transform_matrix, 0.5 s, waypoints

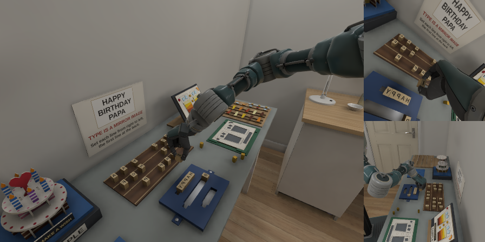R 479 -182 883, -7 3 -100, 94 -32 -7, 8, tips 15 30 124, 16 62 125, 7 45 63, -10 41 57, -21 41 52. Base. Camera 344 265 1284, 24 -84 -49, -96 -28 1
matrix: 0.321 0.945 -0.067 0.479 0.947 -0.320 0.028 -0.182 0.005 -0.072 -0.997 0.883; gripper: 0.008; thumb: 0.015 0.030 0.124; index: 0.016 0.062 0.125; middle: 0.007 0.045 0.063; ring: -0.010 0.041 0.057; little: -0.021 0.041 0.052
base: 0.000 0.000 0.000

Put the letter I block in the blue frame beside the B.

matrix: 0.299 0.945 -0.133 0.393 0.954 -0.296 0.044 -0.151 0.002 -0.141 -0.990 0.864; gripper: 0.000; thumb: 0.016 0.042 0.121; index: 0.017 0.051 0.122; ring: -0.010 0.043 0.056; little: -0.021 0.041 0.051
